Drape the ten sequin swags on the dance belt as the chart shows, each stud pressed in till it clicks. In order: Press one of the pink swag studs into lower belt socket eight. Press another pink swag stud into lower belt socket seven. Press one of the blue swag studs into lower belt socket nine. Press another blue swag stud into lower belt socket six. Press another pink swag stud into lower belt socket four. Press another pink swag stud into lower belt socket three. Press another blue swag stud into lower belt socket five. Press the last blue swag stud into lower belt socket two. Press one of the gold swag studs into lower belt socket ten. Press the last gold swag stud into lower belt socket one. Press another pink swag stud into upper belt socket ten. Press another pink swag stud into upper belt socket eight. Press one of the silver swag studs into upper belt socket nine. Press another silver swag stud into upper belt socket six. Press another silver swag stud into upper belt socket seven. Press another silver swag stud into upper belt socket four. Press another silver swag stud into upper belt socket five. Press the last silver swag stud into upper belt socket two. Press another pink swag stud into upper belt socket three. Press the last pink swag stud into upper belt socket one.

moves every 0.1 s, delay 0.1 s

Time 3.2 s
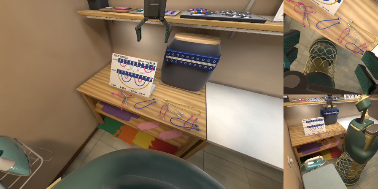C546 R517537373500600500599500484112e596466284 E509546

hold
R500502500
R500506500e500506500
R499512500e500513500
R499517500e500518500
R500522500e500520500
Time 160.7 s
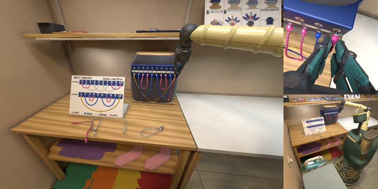C528 R565542413505589545599500488012e644510301 E491528

hold
hold
hold
hold
hold
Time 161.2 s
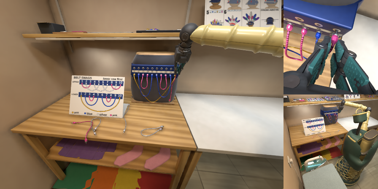C528 R565542413505589545599500488011e644510301 E491528

R499500501503500500500
R499501501506500499500
R500501501505500499500
R500500502
R500500504
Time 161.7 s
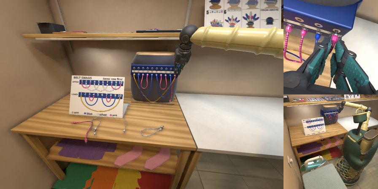C528 R565543413506586550599500488011e645510300 E491528

R500500506
R500501507
R500501507
Re501504503
R500501503
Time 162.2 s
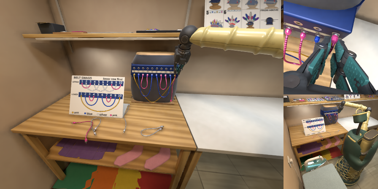C528 R565543415506586550599500488011e644510301 E491528

hold
hold
hold
hold
R500500501500500500510
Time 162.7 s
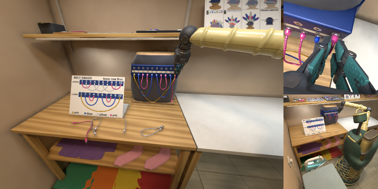C528 R565543415506586550599500488011e645511302 E491528

R500499500
R500500499
hold
R499499499
hold
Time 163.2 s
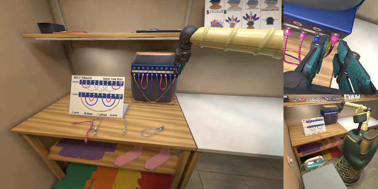C528 R565543415506586550599500488022e645511301 E491528

hold
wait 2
R499493494
R498485487501499500500
R497479472503496497500
R495479458505491493508e515499477
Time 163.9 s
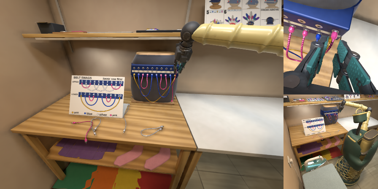C528 R565538410506586551599500489022e646510299 E491528

R494489450507482487500e523509476
R494503450508475481500e528524483
R496515463507471476500e524527490
R497523479505469473500e516521494
R496527490503469471500e511515497
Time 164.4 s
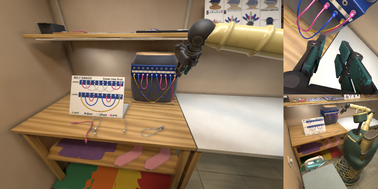C528 R562538387508575566590466528030e657517289 E491528

R497529496502469471500e508513500
R499530499501470470500e507512500
R499530500501470470500e506511500
R499529501501471469500e505510501
R499529501501472468500e504509502
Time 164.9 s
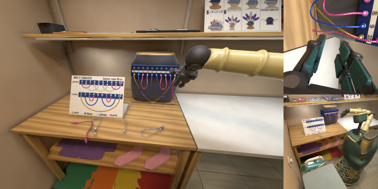C528 R561555386508568573529428563030e662525288 E491528

R499530500501472468500
R498530500501472467500
R499529500501473467500
R498529501501474467500
R499529501501475466500e500503504
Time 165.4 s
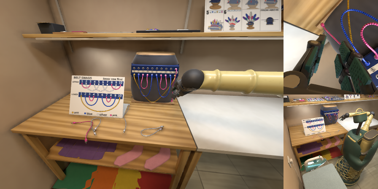C528 R561571386509561579450434556030e664528289 E491528

R499529501501476466500e499502505
R499529505501477466500e496498507
R500528510500478468500e492496509
R501525520499483474500e491495512
R503520527499488482500e489494513
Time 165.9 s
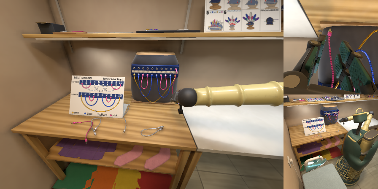C528 R561587390510554583404483522030e662528292 E491528

R502515525499492488500e490495512
R502509518500495493500
R501503510500498497500
R500501503
R499500500500500500500
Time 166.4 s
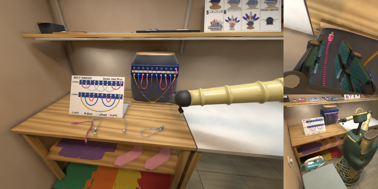C528 R562593400510554584401500512030e657526298 E491528

hold
R500500500
R501503503504500501500
R503507505507500503500
R504509506508500504500
R503508505508500503500
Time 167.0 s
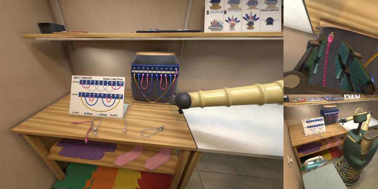C528 R563595402509549587401497511030e659529298 E491528

R501505503505500502500
hold
hold
hold
R500499505
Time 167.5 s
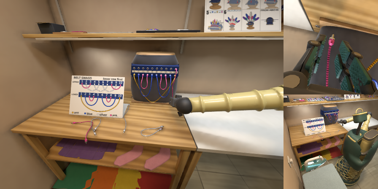C528 R564597403507543590401493511030e660533299 E491528

R501499510
R501499513501500499500
R501499513
R501499511
R500499508
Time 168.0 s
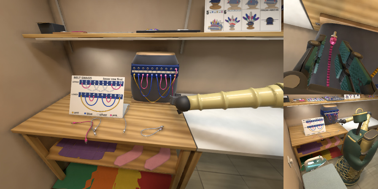C528 R564597409508542590401494511030e658532301 E491528

R500499505
hold
hold
hold
R499500499500500500470
hold
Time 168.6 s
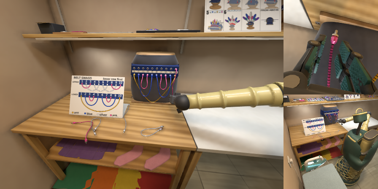C528 R565597411508542590401494511030e658531302 E491528

hold
hold
hold
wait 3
R499496493e505504496
R498490484500501502500
